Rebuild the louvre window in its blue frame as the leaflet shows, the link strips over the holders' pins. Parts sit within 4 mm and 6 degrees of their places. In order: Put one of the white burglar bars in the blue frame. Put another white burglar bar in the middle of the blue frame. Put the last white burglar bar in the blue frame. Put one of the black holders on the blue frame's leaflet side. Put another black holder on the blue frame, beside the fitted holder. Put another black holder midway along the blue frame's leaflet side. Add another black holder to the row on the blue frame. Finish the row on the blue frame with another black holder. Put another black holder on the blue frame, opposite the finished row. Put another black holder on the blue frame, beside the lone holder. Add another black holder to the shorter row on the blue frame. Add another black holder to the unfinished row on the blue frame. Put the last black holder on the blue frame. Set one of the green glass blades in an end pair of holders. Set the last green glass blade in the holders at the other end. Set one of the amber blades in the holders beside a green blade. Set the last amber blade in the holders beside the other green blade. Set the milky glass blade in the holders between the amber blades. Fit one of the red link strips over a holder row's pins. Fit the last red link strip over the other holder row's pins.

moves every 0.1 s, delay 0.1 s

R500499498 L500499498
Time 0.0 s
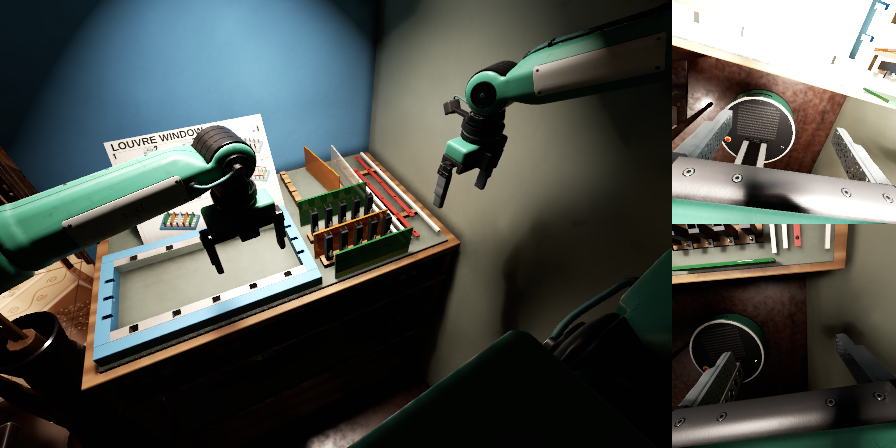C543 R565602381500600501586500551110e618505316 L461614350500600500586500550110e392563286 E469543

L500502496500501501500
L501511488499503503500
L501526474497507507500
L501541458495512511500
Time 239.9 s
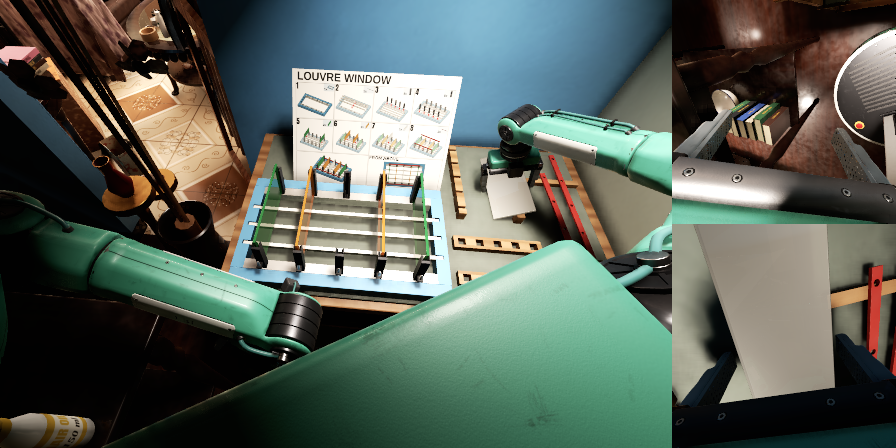C556 R622670399528596498596472492110e633578319 L459657282452587497582544464110e399579298 E476556

R497490499e500495502
R495481499
R495475500501500502500
R498475499501500507500
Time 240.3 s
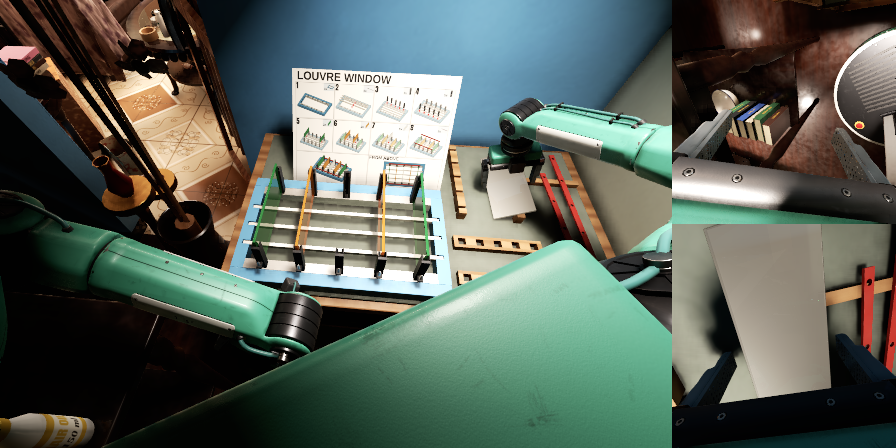C556 R620663399526596498596473492110e635574318 L459657282452587497582544464110e399579298 E476556

R506481499501500516500
R514488499502500526460
R521489499502501533460
R524486500503501537460
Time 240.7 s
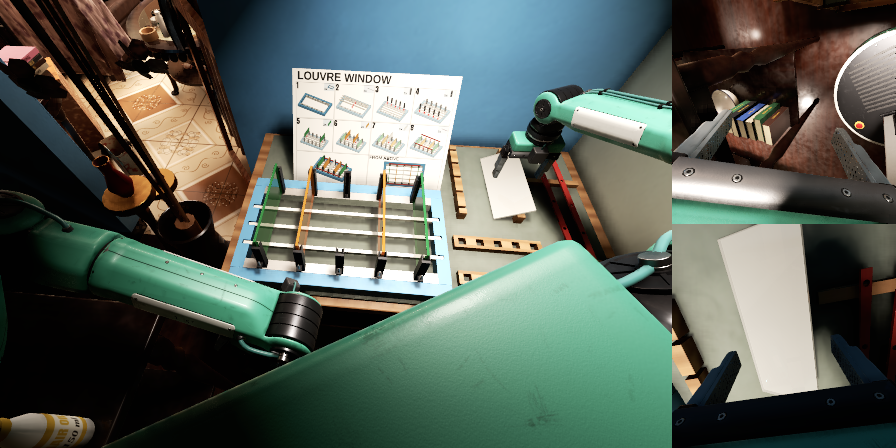C556 R626657399491600500599509491078e640567313 L459657282452587497582544464110e399579299 E476556

R522486502504500535460
R518488502504500530469
R509497500503500522500
R502506500502500514500
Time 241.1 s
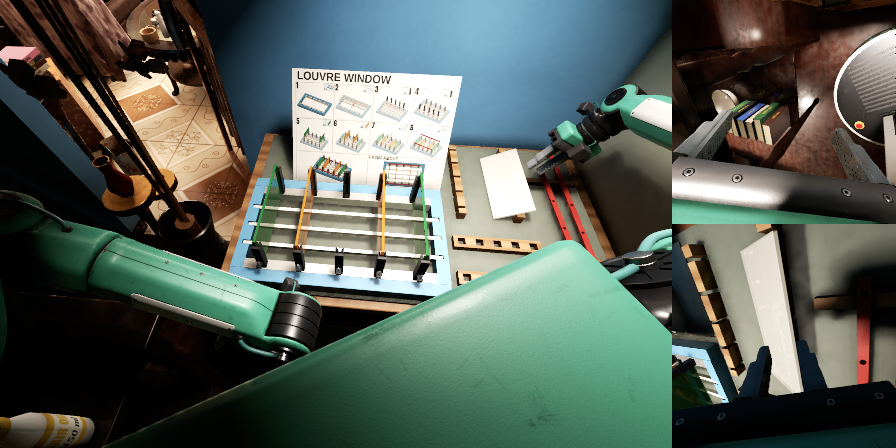C556 R633654400449586505586551492028e639572313 L459657282452587497582544464110e399579298 E476556

R496511499501500507500
R494512498
R496506498
R498500499500501500500
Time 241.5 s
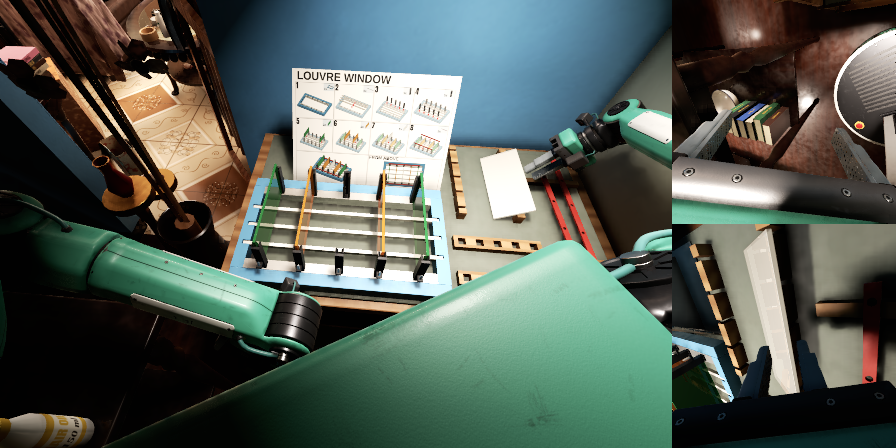C556 R632658400444582505582557493028e637577314 L459657282452587497582544464110e399579298 E476556

hold
R500499498500500500500
hold
hold
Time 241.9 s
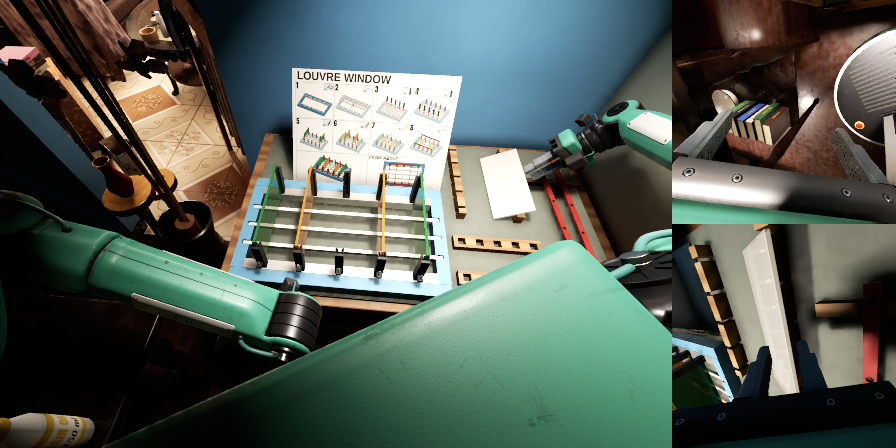C556 R632658400443582506582557492028e637577315 L459657282452587497582544464110e399579298 E476556

R495503499
R491508499
R490510499
R492508499
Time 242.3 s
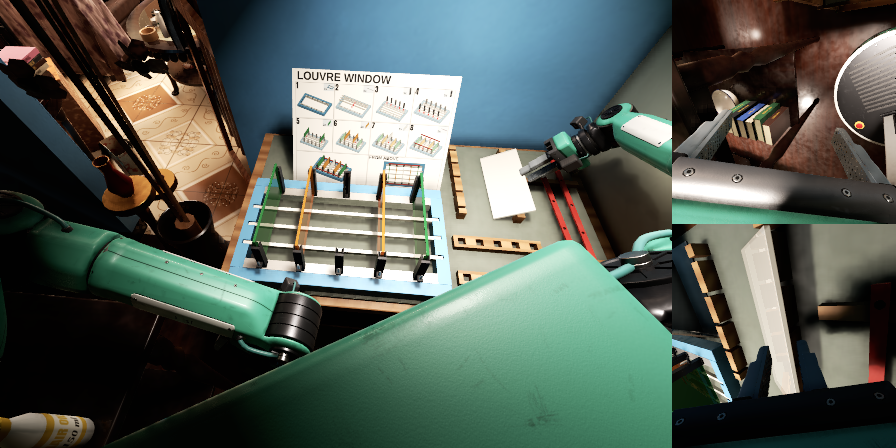C556 R629662400443582506582557492028e636579315 L459657282452587497582544464110e399579298 E476556

R496504499
hold
R499498498
hold
hold
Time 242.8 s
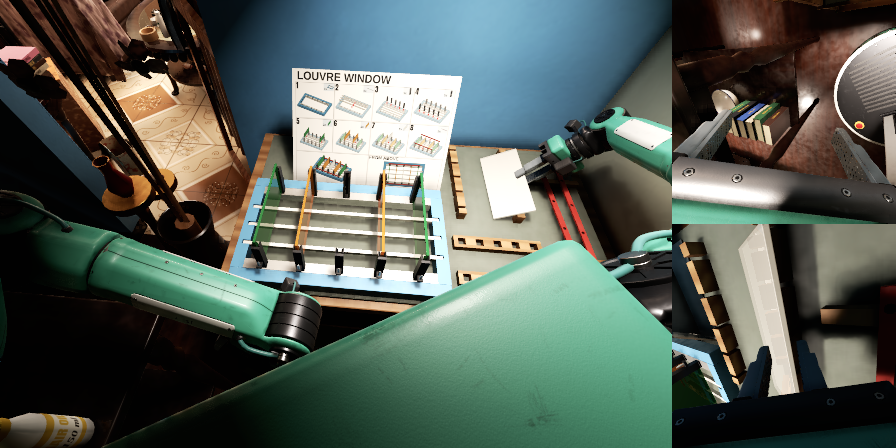C556 R628663400443582506582557492028e635579315 L459657282452587497582544464110e399579298 E476556

R498500499
R496502499
R495503499
R495503498
R495502498
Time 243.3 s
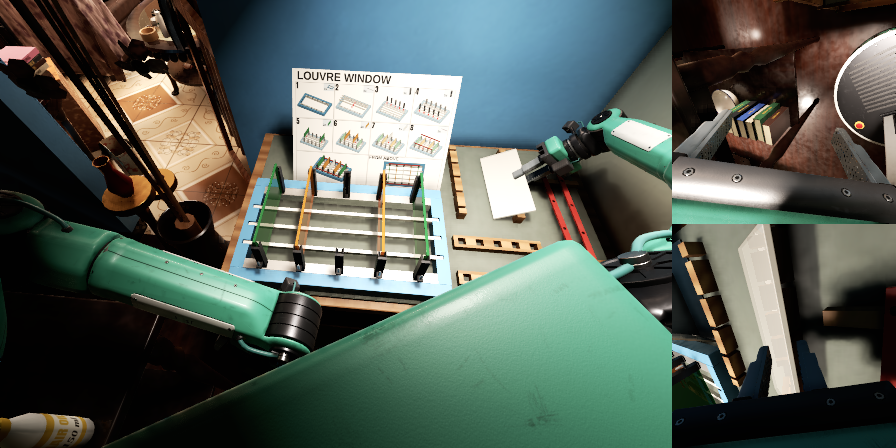C556 R627665401443582506582557492028e635580316 L459657282452587497582544464110e399579298 E476556

R496501498
hold
R499499499
hold
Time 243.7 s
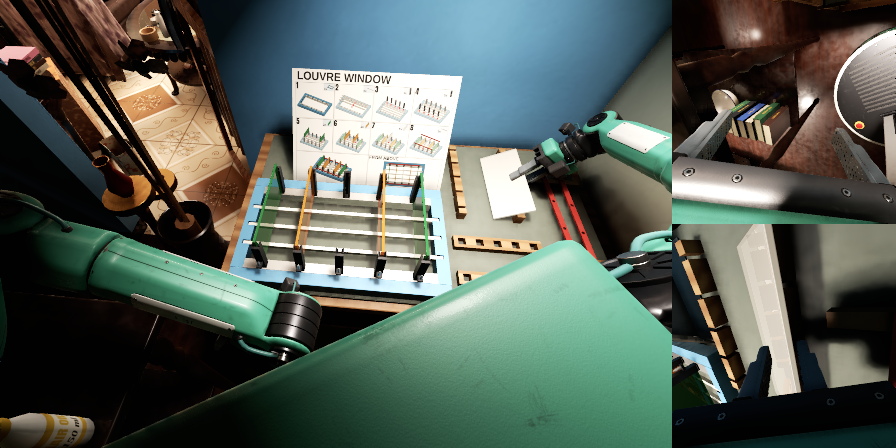C556 R626666401443582506582557492028e635581316 L459657282452587497582544464110e399579298 E476556

hold
R498496498
R495493498
R493490499
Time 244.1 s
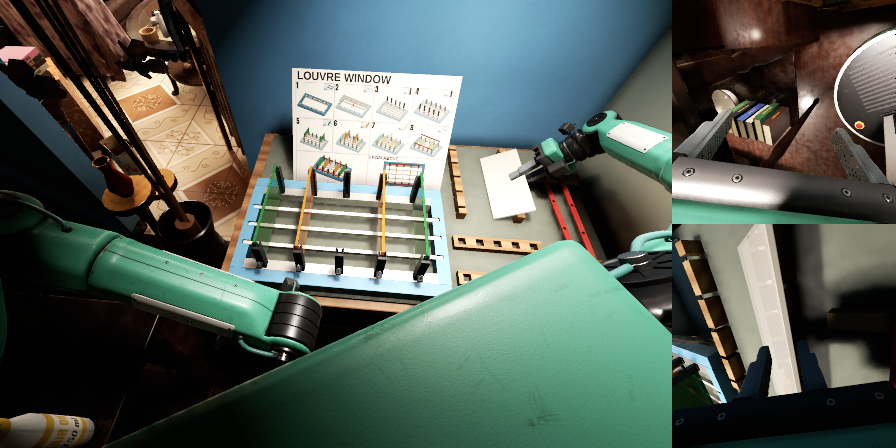C556 R625665401443582506582557492029e635580315 L459657282452587497582544464110e399579298 E476556

R492489499500500500471
R492490499
R492491499
R495495499
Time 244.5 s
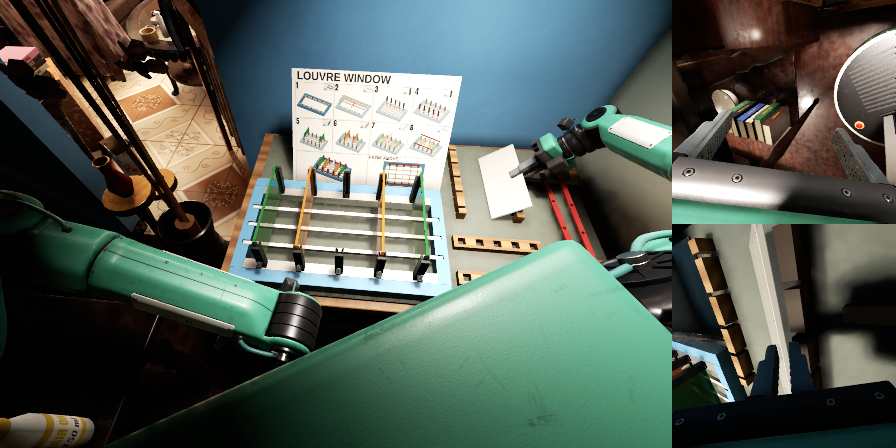C556 R622661401443582506581558492009e637577315 L459657282452587497582544464110e399579299 E476555

R499500499
R501501498
R500500498
R500495498
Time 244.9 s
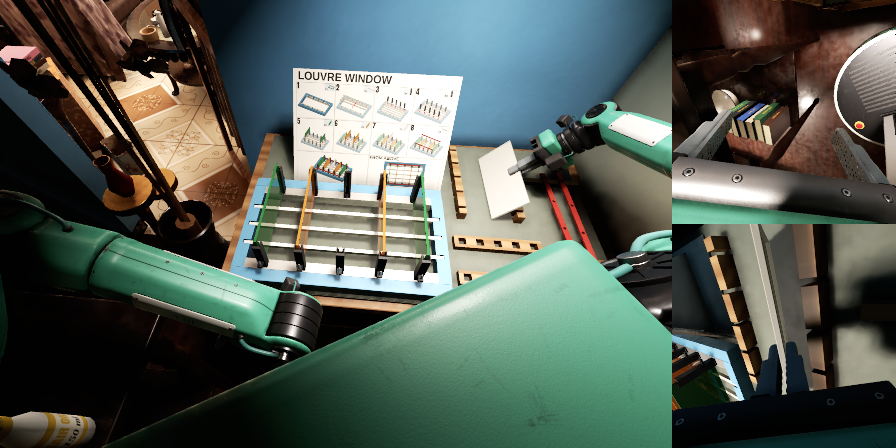C556 R620659402441581506580559493006e637576314 L459657282452587497582544464110e399579299 E476556

R500491498
hold
R499494498
hold
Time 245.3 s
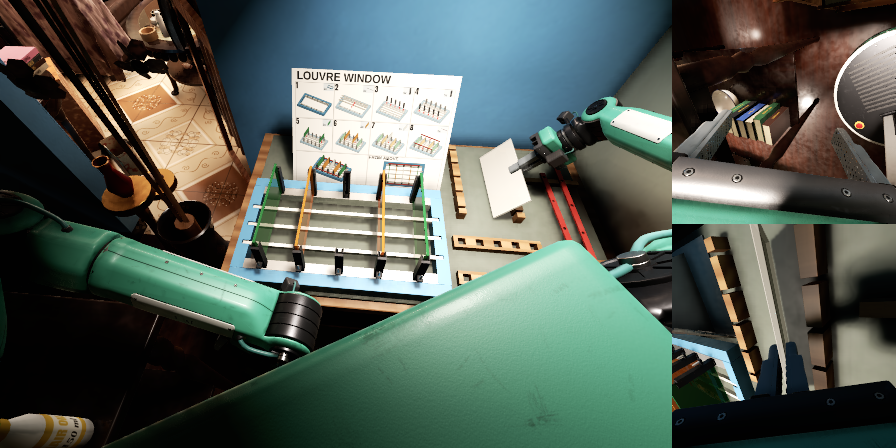C556 R620657401444582505582557492006e638574313 L459657282452587497582544464110e399579298 E476555

hold
R500489498
R499480498
R496473495500500497500
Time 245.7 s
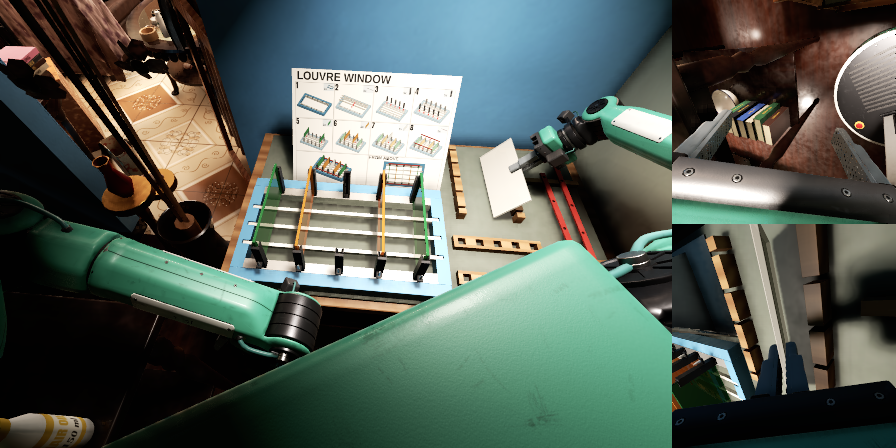C556 R620654401444582506582557492006e639572312 L459657282452587497582544464110e399579298 E476555

R491471492500500494500
R486471487500500490500
R481473484499500486500
R480474483498500484500
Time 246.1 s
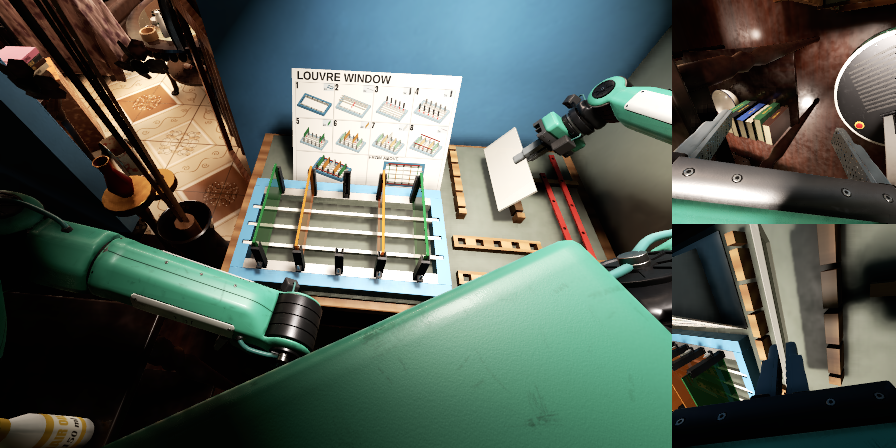C556 R616644397455589505589546492006e644559307 L459657282452587497582544464110e399579298 E476556

R480475483499500484500
R480477484499500485500
R482478485499500487500
R486482488499500490500
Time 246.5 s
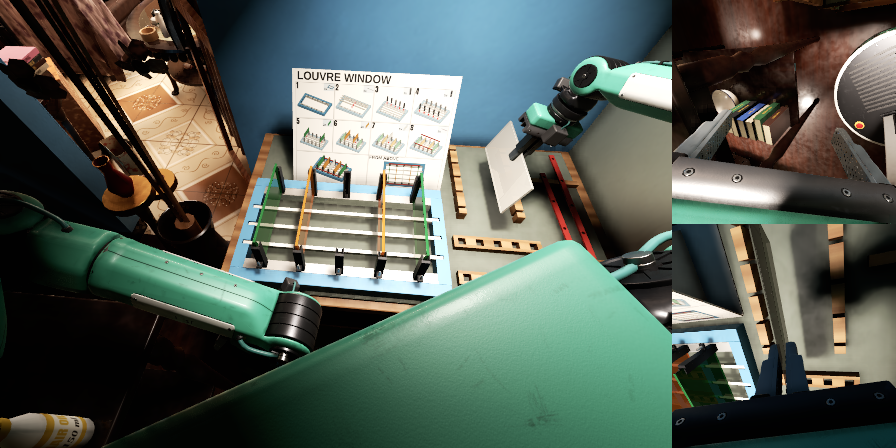C556 R607634391478597503597522491006e646552304 L459657282452587497582544464110e399579298 E476556

R491488491499499493500
R495494495
hold
hold
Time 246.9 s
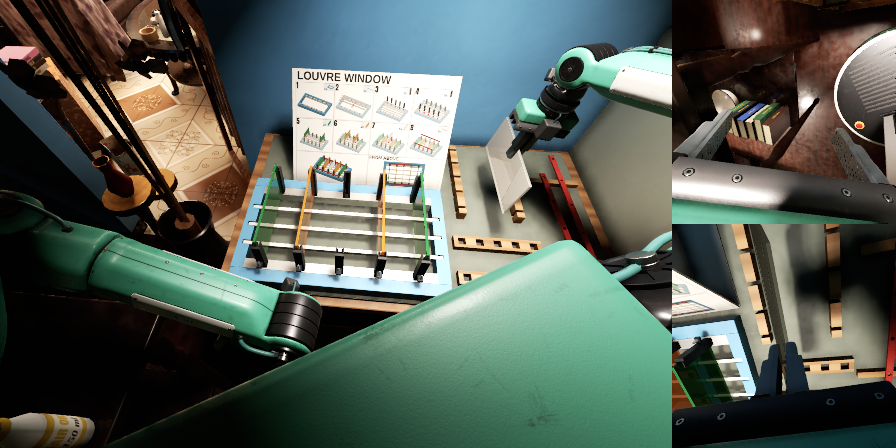C556 R604630388486599502599514491006e646552303 L459657282452587497582544464110e399579298 E476556

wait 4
R499498498
hold
hold
hold
R499489498500501499500
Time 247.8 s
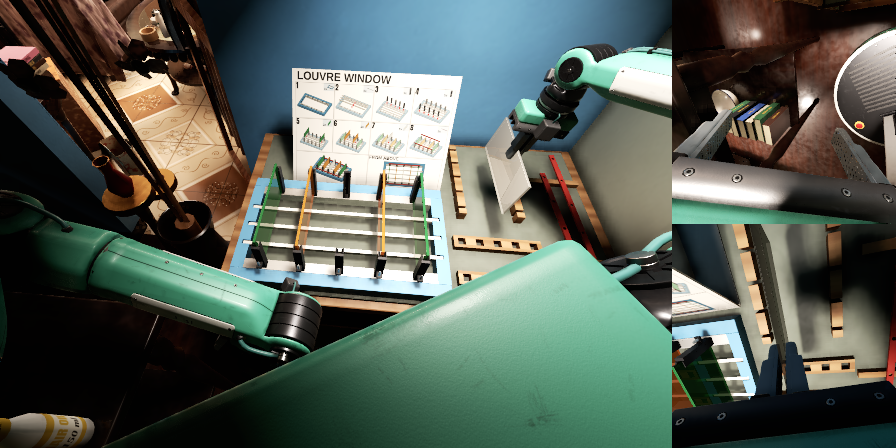C556 R604631388486599502599514491006e646552303 L459657282452587497582544464110e399579298 E476556

R496480498
R489471495
R479466492
R465469489499499499500
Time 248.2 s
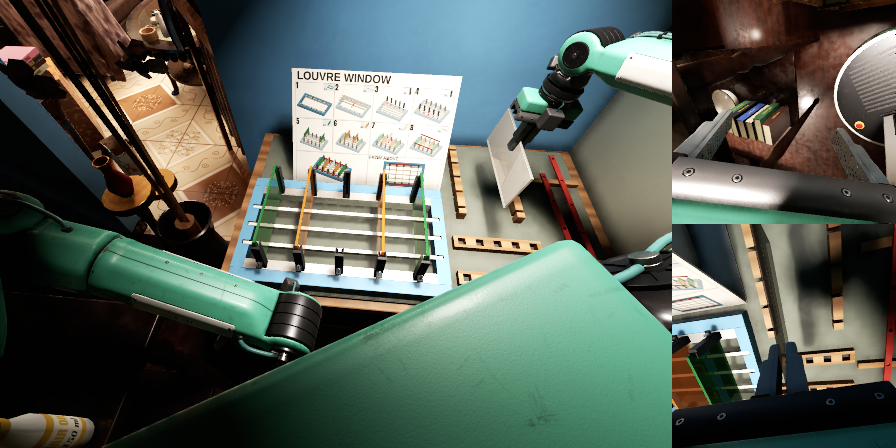C556 R599620387487599502599513490006e646551303 L459657282452587497582544464110e399579298 E476555

R453477486498499498500
R447487484499500498500
R444493484499500498500e487526523
R443496483e482528527
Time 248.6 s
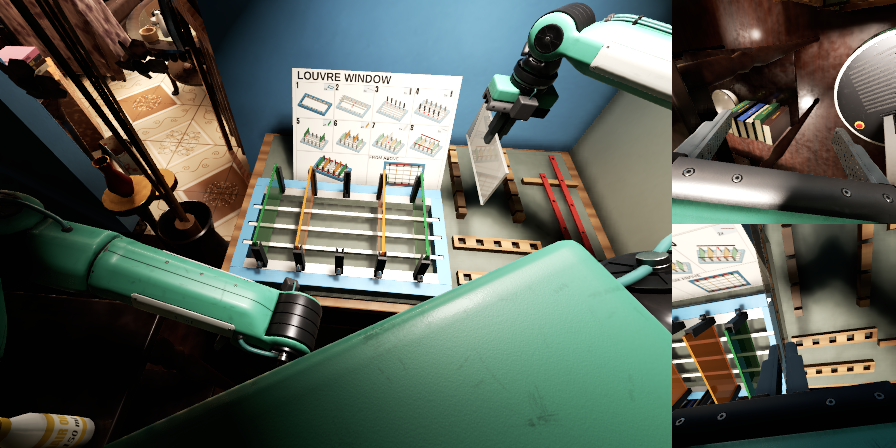C556 R574614380491600500599509490006e642560310 L459657282452587497582544464110e399579298 E476556

R443495483499500499500e477531530
R443496482498500498500e474530532
R443496482498500498500e468530534
R443496483499499498500e464530534
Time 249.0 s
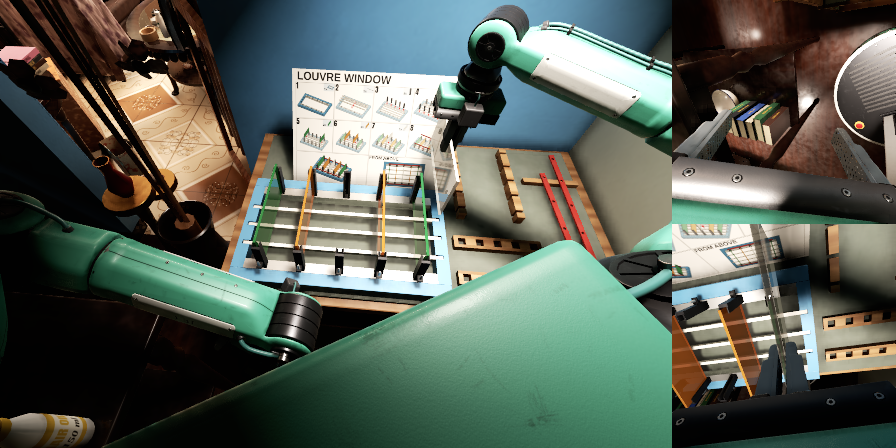C556 R552613374494600497599506490006e631573324 L459657282452587497582544464110e399579298 E476556

R443497483499499498500e459527534
R443496483499500499500e456523533
R443496482498500499500e456509533
R445498482498500498500e456496533
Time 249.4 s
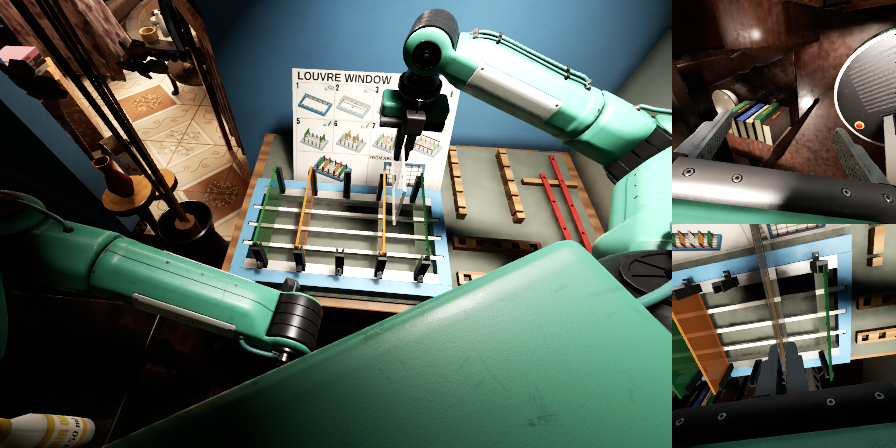C556 R527613367497600495599503490006e613581338 L460657282452587497582544464110e400579298 E476556

R448500484e458492529
R456505486499499499500e464495522
R466509489e470501515
R480511493
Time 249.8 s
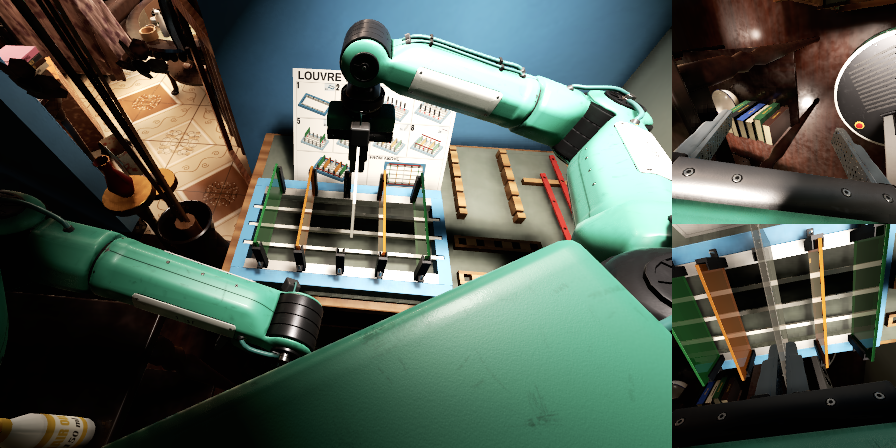C556 R508615362499600494600500491006e598579348 L460657282452587497582544464110e400579298 E476555

R492510496
R498505497500500500500
hold
hold
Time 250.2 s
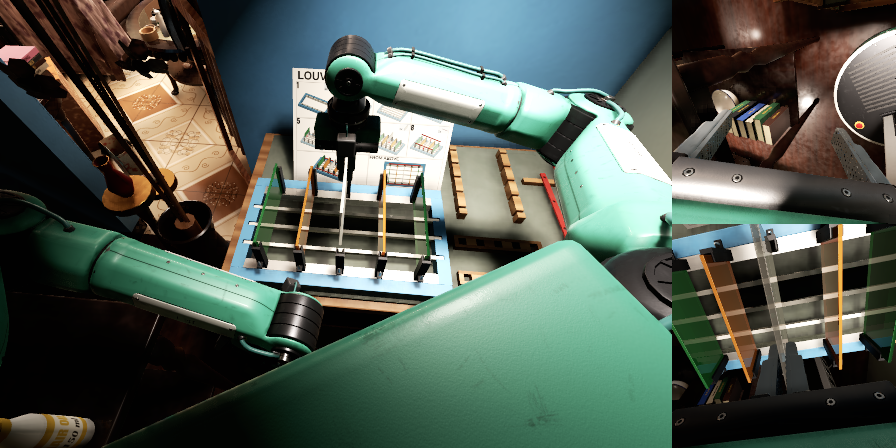C556 R505619361499600493600500491006e595581348 L460657282452587497582544464110e400579298 E476556

hold
R500508499
R500517499499501500500
R500515500
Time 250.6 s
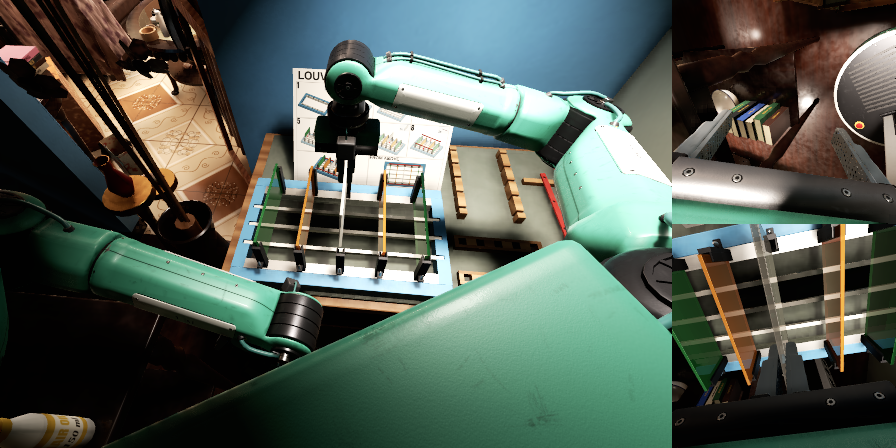C556 R506624361499600492600500490006e596583348 L460657282452587497582544464110e400579298 E476556

R500508502
R500506502
R499506500
R499507498502500499500
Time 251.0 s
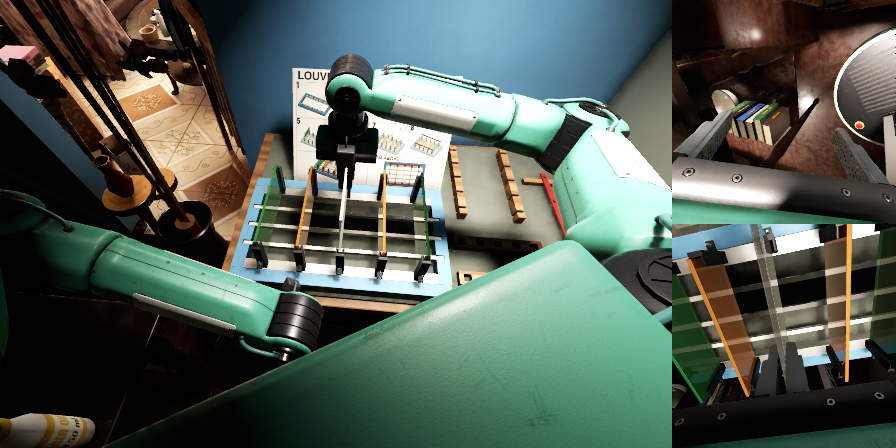C556 R506627362499600492599500490006e596585347 L460657282452587497582544464110e400579298 E476556

R499509497503500499500
R499513495504500500500
R500518494504500500500
R500521495503500500500
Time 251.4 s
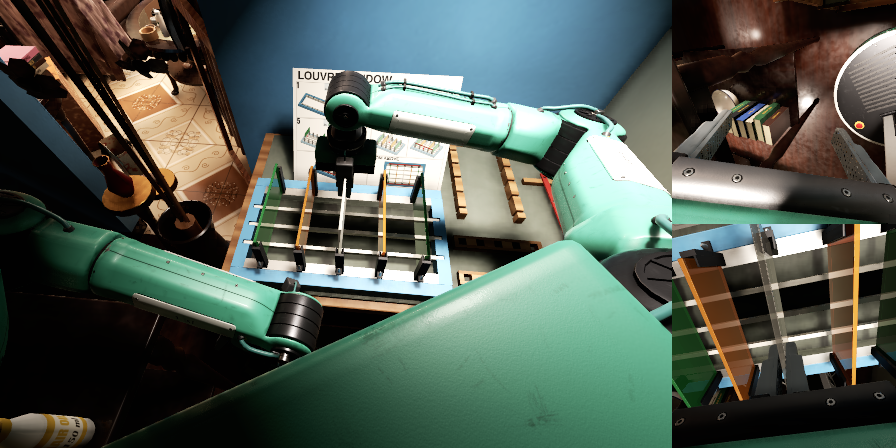C556 R506634361500600498599500490006e597587346 L460657282452587497582544464110e400579298 E476556

R499522497502500500500
R499521497
R500518498
R500512499
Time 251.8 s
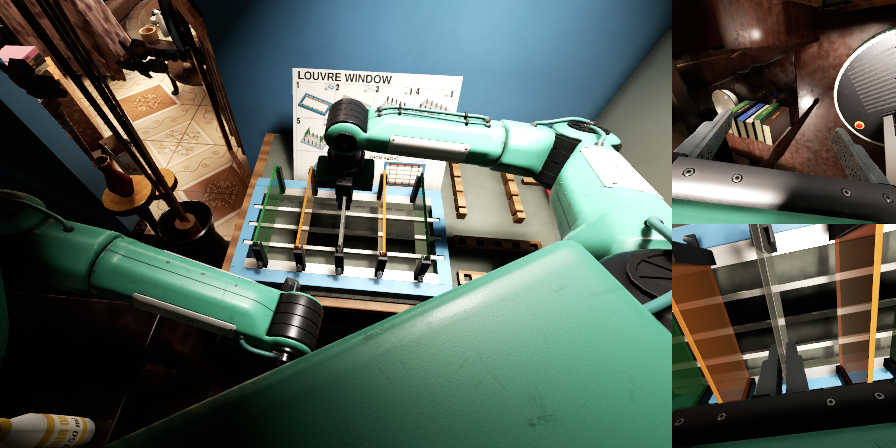C556 R506644360500600500600500490006e597591344 L460657282452587497582544464110e400579298 E476556

R499506499
R499502498
hold
hold
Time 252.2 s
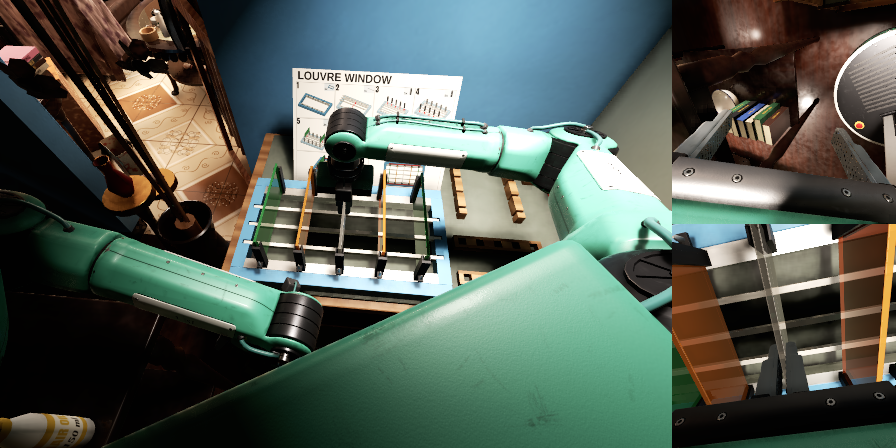C556 R506646361500600500600500490006e597592344 L460657282452587497582544464110e400579299 E476556

R499500498499500500517
hold
hold
hold
